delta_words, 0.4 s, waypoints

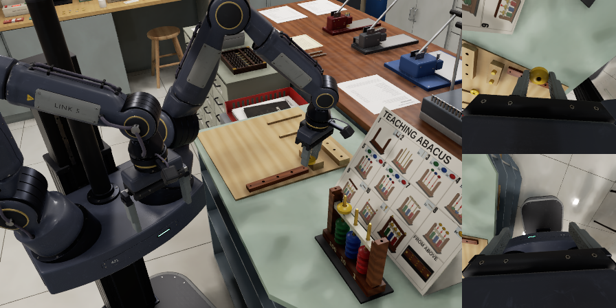R -191 573 643, 0 100 0, -77 0 -63, 110. L 165 710 981, -12 98 13, -72 0 -69, 34. Base. Camera 1613, -5 57 82, 100 9 0

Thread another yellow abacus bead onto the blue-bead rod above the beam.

R right 0 tipaway 0 L right 45 up 34 near 79 cw 9 close 34 B500500500
